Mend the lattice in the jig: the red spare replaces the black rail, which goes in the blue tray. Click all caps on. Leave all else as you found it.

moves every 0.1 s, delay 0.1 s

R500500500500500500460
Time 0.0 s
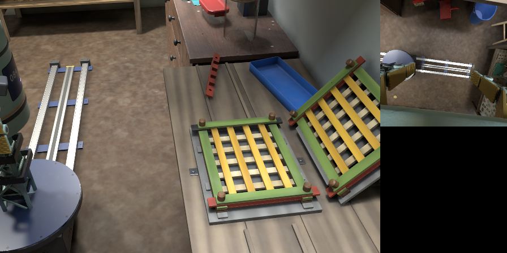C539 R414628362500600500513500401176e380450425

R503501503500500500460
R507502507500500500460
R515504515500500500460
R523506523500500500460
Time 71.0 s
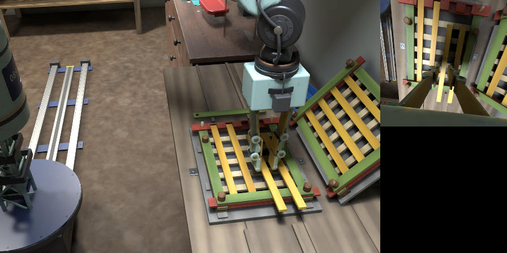C539 R547663416501600492599500513028e464501458

hold
hold
R500500500500500500472
hold
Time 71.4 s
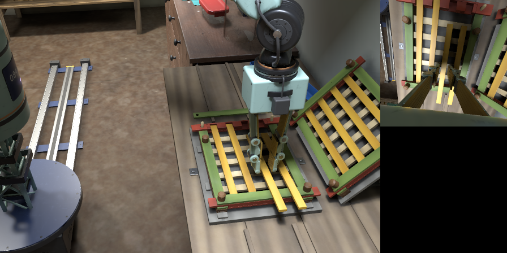C539 R547665417501600491599500513028e465502458

hold
hold
hold
hold
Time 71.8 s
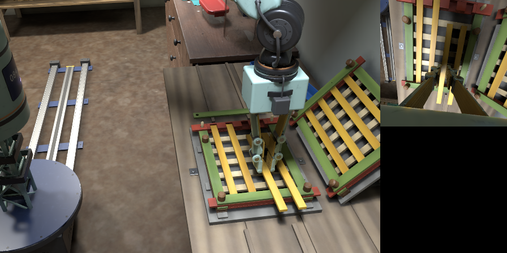C539 R547665417501600491599500513017e465502458

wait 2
R499495504501500500500
R499491510503500500500
R498491520503500500500
R496494529503500501500
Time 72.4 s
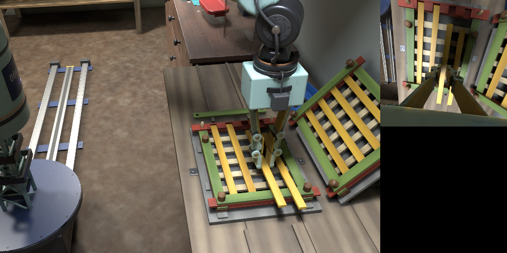C539 R546662419502600493599499513016e464500458

R495497536503500501500
R495498536503500501500
R497504526505500501500
R498508513507500502500
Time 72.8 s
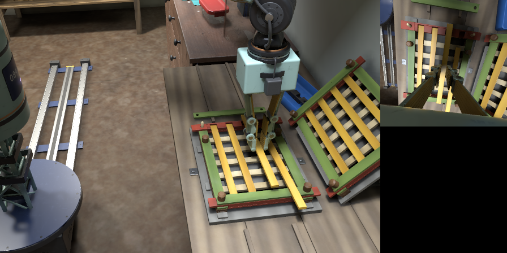C539 R544661434501600496599499513016e464495465

R500510501508500502500
R501508495506500501500
R500505491504500500500
R501503491
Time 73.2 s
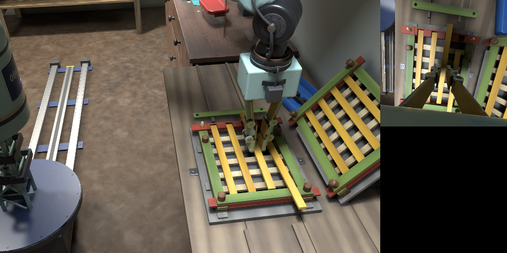C539 R544665434499600504599501513016e465499462

R501500495500500499500
hold
hold
hold
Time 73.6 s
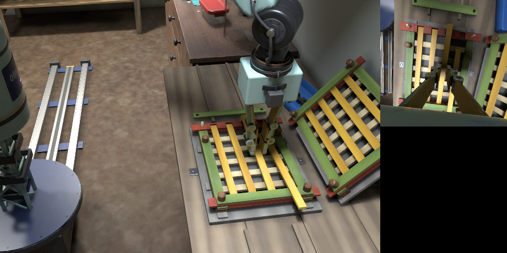C539 R545665432500600505599500513016e465500460

R500500496
R501501491
R501501490
R501502491499500500500
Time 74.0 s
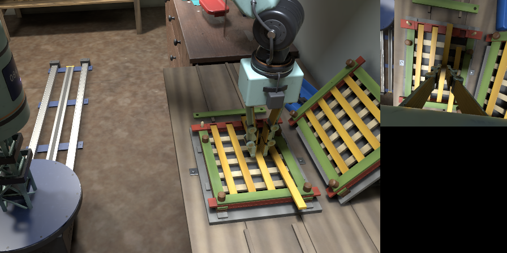C539 R545665430499600505599500514016e465501459

R501504495496500499500
R500507499495500499500
R500505501496500499500
hold
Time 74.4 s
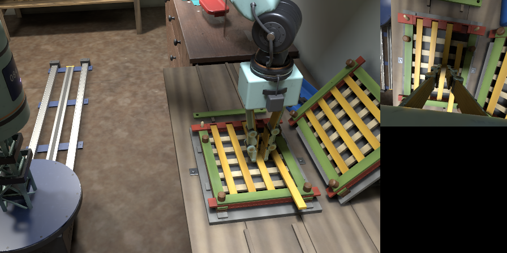C539 R545667429500600501599500513016e465501459

R500500500
hold
R500500500500500500511
hold
hold
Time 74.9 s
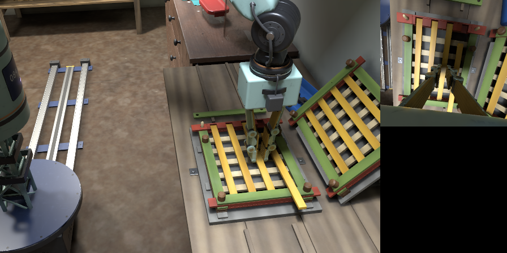C539 R545667428501600500599499513016e465501460

hold
hold
R500496500
R500491500499500500500
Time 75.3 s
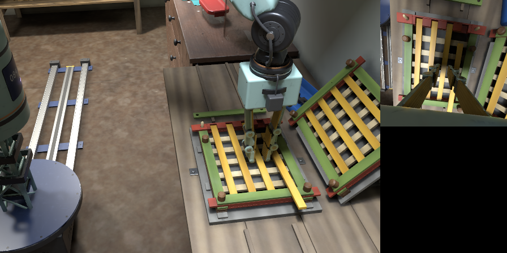C539 R545667429501600500599499513028e465501460

R501484499498500500500
R504483497497500500500
R511487491497500500500
R517495486497500500500
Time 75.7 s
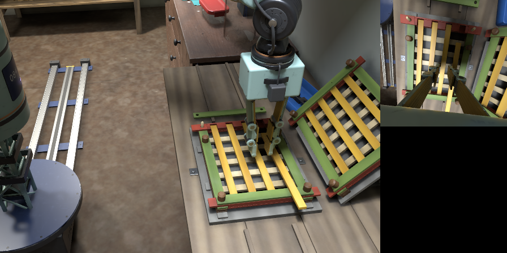C539 R546661427501600497599499513028e464497462

R521499481497500500500
R522500480496500500500
R519500484
R512501491497500499500
